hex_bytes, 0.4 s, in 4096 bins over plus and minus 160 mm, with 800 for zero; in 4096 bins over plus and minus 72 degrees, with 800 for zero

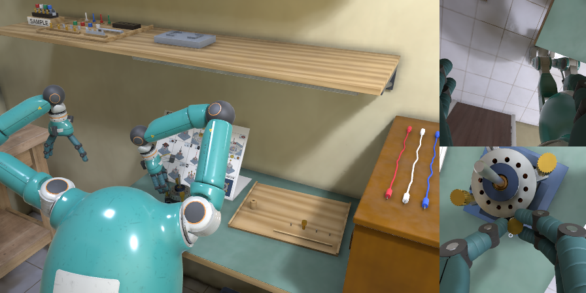R -201 834 1275, 30 95 9, -3 10 -99, 7, tips 0 -13 146, 12 10 146, -12 13 146. L -565 720 1311, 0 100 0, 98 0 -22, 126, tips 0 75 145, 12 -74 147, -12 -74 147. Camera 1815, 0 46 89, 100 0 0

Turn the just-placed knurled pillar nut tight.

80A8078037FF7FBCEDFFF800800800800800800800800800801800800800800800000800800800800800800800800800
